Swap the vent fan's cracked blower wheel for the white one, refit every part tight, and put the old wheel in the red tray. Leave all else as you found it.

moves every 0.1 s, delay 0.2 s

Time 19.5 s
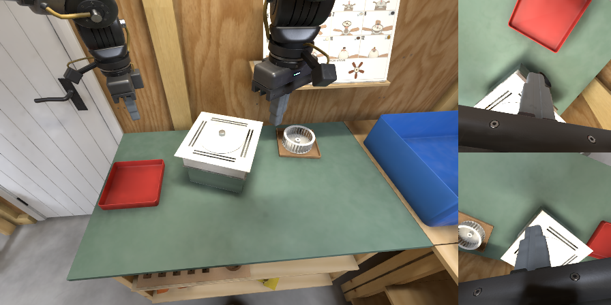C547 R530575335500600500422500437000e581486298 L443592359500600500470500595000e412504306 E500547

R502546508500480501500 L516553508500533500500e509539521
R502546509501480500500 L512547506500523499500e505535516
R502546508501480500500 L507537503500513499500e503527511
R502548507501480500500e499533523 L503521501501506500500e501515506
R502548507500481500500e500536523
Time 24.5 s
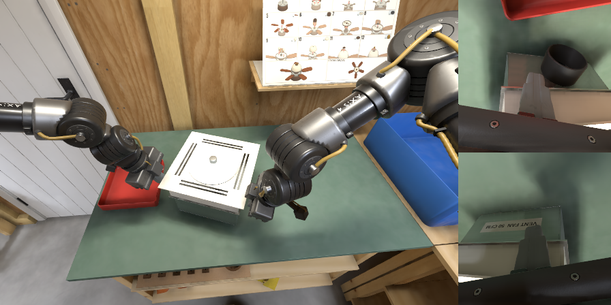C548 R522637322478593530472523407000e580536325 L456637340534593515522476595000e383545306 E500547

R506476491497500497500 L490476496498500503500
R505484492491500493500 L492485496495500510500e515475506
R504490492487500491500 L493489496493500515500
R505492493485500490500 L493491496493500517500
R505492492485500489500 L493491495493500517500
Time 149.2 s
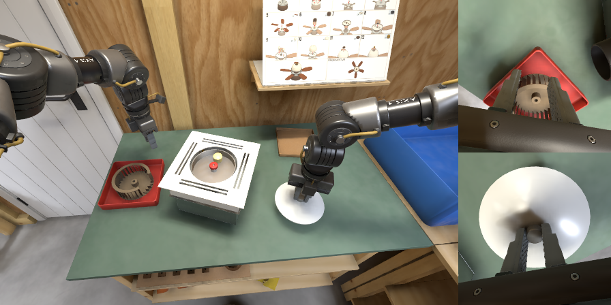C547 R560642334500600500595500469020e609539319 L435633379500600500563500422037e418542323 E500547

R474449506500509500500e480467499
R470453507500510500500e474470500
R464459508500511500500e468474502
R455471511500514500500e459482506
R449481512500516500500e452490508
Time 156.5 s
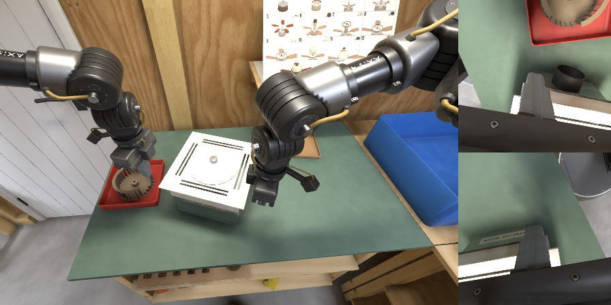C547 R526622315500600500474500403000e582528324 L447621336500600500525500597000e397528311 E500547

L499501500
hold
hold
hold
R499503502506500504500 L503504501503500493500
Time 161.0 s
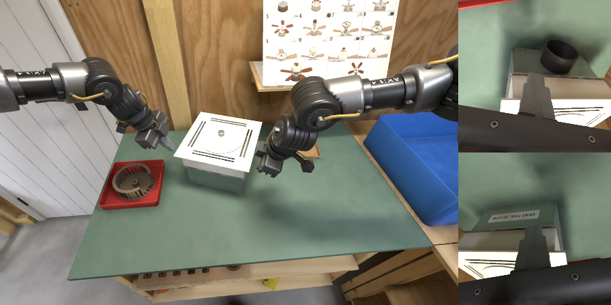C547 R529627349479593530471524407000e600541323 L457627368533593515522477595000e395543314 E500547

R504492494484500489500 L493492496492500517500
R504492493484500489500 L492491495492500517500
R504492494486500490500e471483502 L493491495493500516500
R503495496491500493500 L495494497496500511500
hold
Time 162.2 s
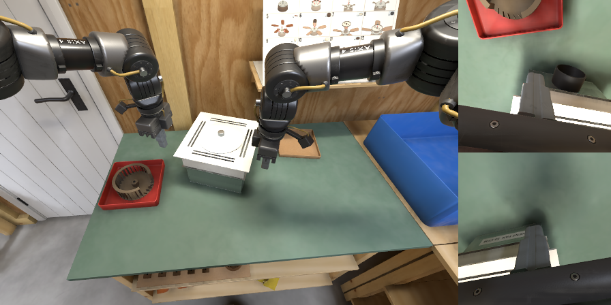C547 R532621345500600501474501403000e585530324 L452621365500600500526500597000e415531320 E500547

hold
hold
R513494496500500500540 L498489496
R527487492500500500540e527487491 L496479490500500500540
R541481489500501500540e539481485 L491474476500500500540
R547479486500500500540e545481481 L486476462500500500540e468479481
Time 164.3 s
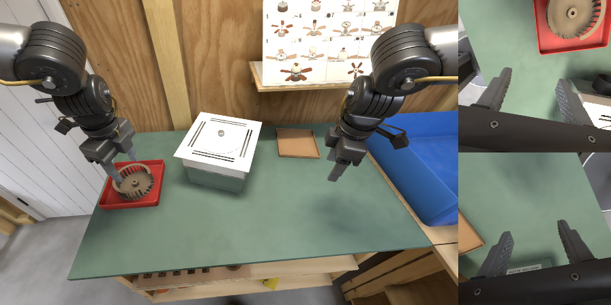C547 R573610334500600501474501404060e622519305 L438610332500600500526500597060e389519302 E500547

hold
hold
hold
hold
hold
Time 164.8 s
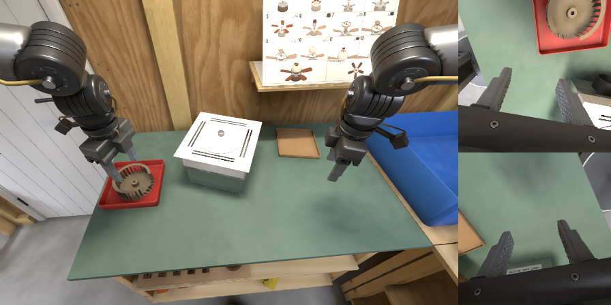C547 R573610334500600501474501404060e622519305 L438610331500600500526500597060e389519302 E500547

hold
hold
hold
hold
hold
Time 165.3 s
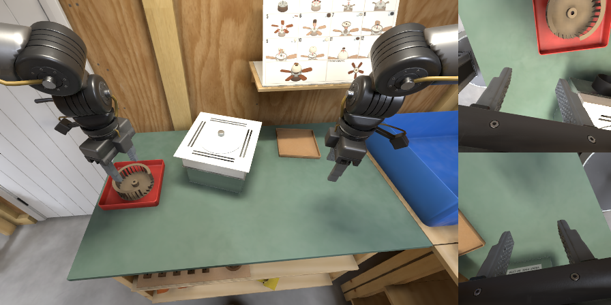C547 R573610334500600501474501404060e622519305 L438610331500600500526500597060e389519302 E500547

hold
hold
hold
hold
hold
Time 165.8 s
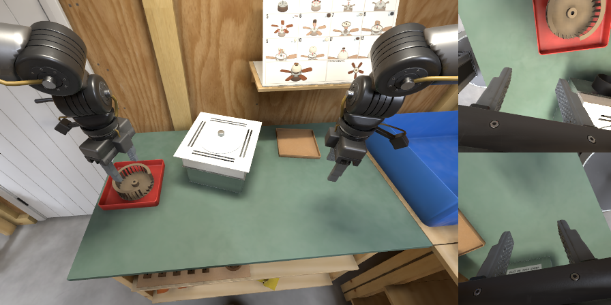C547 R573610334500600501474501404060e622519305 L438610331500600500526500597060e389519302 E500547

done
